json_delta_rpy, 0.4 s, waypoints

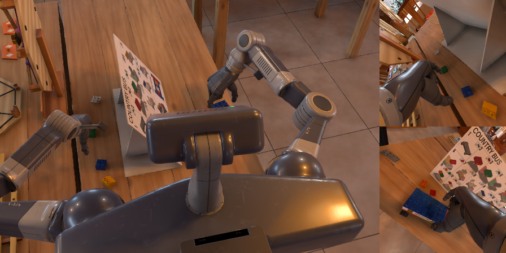R 571 -198 130, 2 -9 -100, -23 97 -9, 48, tips 18 3 124, 15 90 125, 6 44 73, -10 41 64, -22 40 58. L 523 258 112, 0 0 -100, -98 18 0, 48, tips 15 -3 124, 15 -90 125, 6 -43 74, -10 -40 66, -21 -39 59. Base. Camera -319 101 1129, 63 -13 -77, -21 -98 0

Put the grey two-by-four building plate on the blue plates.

{"right": {"position": {"x": -35.9, "y": 8.3, "z": 26.2}, "rotation": {"roll": 0.5, "pitch": 0.0, "yaw": 0.1}, "grip": 0.31, "thumb": {"thumb_x": -1.6, "thumb_y": 11.8, "thumb_z": -16.2}, "index": {"index_x": 1.1, "index_y": -12.0, "index_z": -16.8}, "middle": {"middle_x": 0.0, "middle_y": -0.3, "middle_z": 1.2}, "ring": {"ring_x": 0.0, "ring_y": -0.2, "ring_z": 1.1}, "little": {"little_x": 0.6, "little_y": -0.4, "little_z": 1.4}}, "left": {"position": {"x": -0.1, "y": 0.2, "z": -0.1}, "rotation": {"roll": -0.1, "pitch": 0.0, "yaw": 0.0}, "grip": 0.51, "thumb": {"thumb_x": 0.0, "thumb_y": -0.2, "thumb_z": 0.0}, "index": {"index_x": 0.0, "index_y": -0.2, "index_z": 0.0}, "middle": {"middle_x": 0.0, "middle_y": -0.1, "middle_z": -0.6}, "ring": {"ring_x": -0.1, "ring_y": 0.0, "ring_z": -0.1}, "little": {"little_x": 0.7, "little_y": -0.1, "little_z": -0.7}}, "base": {"forward": -0.1, "left": -0.1, "turn_left": 0.0}}
